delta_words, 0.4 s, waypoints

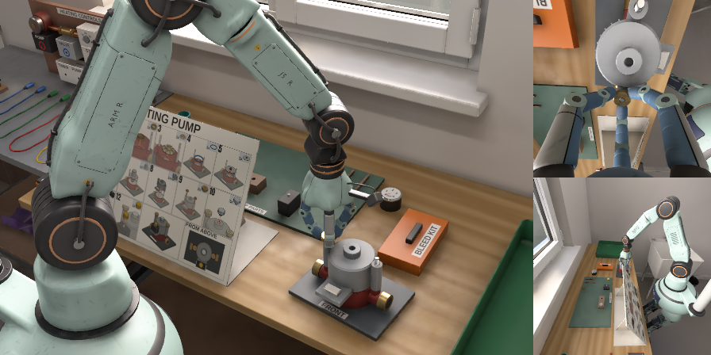R 61 804 902, 0 100 0, -87 0 -49, 21, tips 0 -19 147, 16 10 147, -16 9 147. Base. Camera 936, -4 59 80, 100 7 0

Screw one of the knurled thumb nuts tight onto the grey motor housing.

R right 0 ccw 29 open 14t500493499i506503499m494504499 B500500500
